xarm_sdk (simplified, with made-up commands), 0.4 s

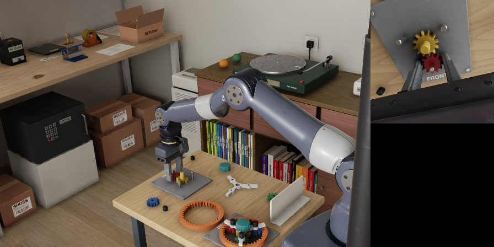R 680 177 821, 0 0 -100, -29 96 0, 39. Base. Camera -570 826 1670, 79 -44 -43, -52 -85 -7
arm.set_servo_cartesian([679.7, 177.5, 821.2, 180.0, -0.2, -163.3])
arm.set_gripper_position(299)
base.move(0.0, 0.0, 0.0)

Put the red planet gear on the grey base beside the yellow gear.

arm.set_servo_cartesian([679.8, 177.6, 821.2, 179.8, 0.2, -163.3])
arm.set_gripper_position(414)
base.move(0.0, 0.1, 0.0)
